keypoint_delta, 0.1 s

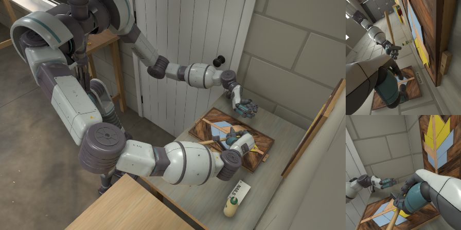R 302 886 706, -6 65 76, 94 -22 27, 14, tips 39 39 153, 32 75 154, 8 72 153. L 442 907 879, 81 12 -58, 56 15 82, 6, tips 24 -39 133, 26 -77 135, 9 -54 92. Base. Camera 1897, 2 73 69, 100 -3 0

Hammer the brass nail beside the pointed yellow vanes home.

R490499505498517481471523479t499535485i498484494m499488494 L500499500t500500500i500500500m500500500 B500500500
